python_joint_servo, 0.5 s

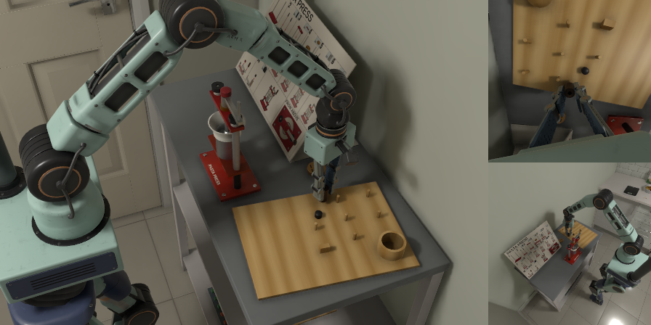R joints -3 44 -6 91 5 45 65, 575 -14 47, 0 0 -100, -94 -34 0, 21. Torso joints 401. Base. Camera 82 -848 1089, 24 66 -71, 94 -35 -1
arm.servo_j([-0.047, 0.771, -0.100, 1.591, 0.093, 0.785, 1.134])
arm.gripper.move(0.021)
torso.move(0.401)
base.move(0.000, 0.000, 0.000)

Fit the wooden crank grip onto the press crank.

arm.servo_j([-0.059, 0.676, -0.112, 1.595, 0.086, 0.876, 1.142])
arm.gripper.move(0.010)
